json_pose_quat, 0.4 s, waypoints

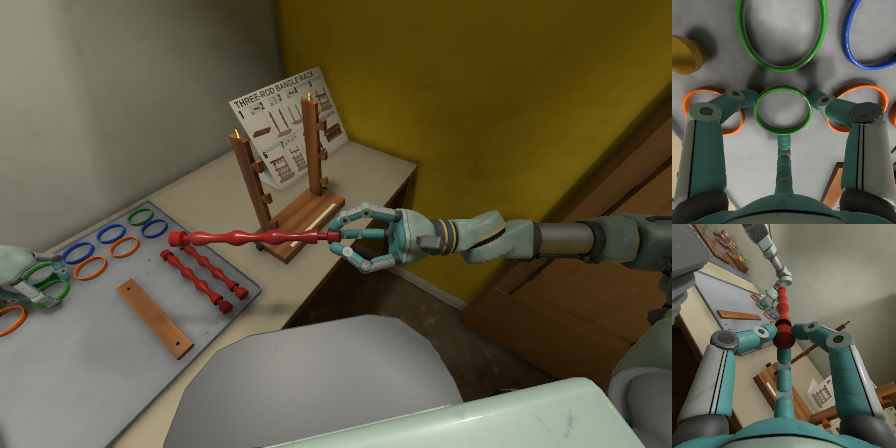R 342 -59 249, 16 99 3, 95 -16 26, 20, tips 0 -18 146, 15 9 146, -15 9 146. L 478 611 19, 0 0 -100, 96 -29 0, 63, tips 0 39 146, 35 -20 146, -34 -19 147. Base. Head -10 48. Camera 102 -13 552, 66 -12 -75, -17 -98 0
{"right": {"position": [0.342, -0.059, 0.249], "rotation": [0.391, -0.466, -0.517, -0.603], "gripper": 0.020, "thumb": [0.000, -0.018, 0.146], "index": [0.015, 0.009, 0.146], "middle": [-0.015, 0.009, 0.146]}, "left": {"position": [0.478, 0.611, 0.019], "rotation": [0.001, 0.803, 0.595, 0.001], "gripper": 0.063, "thumb": [0.000, 0.039, 0.146], "index": [0.035, -0.020, 0.146], "middle": [-0.034, -0.019, 0.147]}, "base": [0.000, 0.000, 0.000], "head": [-0.175, 0.838]}

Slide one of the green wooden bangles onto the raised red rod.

{"right": {"rotation": [0.391, -0.464, -0.516, -0.604], "gripper": 0.005, "thumb": [0.000, -0.002, 0.138], "index": [-0.005, -0.003, 0.134], "middle": [0.005, -0.003, 0.132]}, "left": {"position": [0.473, 0.592, 0.066], "rotation": [0.046, 0.798, 0.600, -0.032], "gripper": 0.048, "thumb": [0.000, 0.030, 0.145], "index": [0.024, -0.013, 0.144], "middle": [-0.023, -0.013, 0.144]}, "base": [0.001, -0.001, 0.000]}
